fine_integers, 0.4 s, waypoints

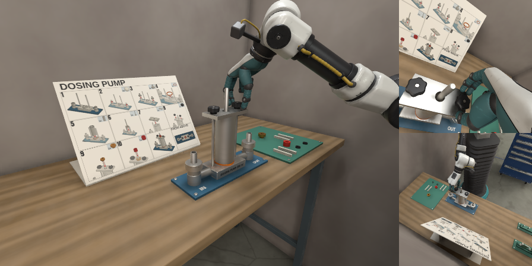R 503 -403 1024, 4 3 -100, 57 -82 0, 38, tips 12 20 124, 25 72 125, 7 74 125, -10 41 59, -22 40 53. Base. Camera 542 183 1133, 11 -94 -33, -99 -12 -1
50345,-40296,102410,-29838,-9268,-789,3796,1200,2010,12408,2475,7210,12470,686,7403,12504,-1002,4134,5853,-2221,4040,5319,0,0,0

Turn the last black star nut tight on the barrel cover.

50388,-40215,102416,-29838,-9265,-783,3787,1408,2001,12403,2388,7293,12464,618,7274,12492,-996,4091,6476,-2158,3947,5791,3,12,6
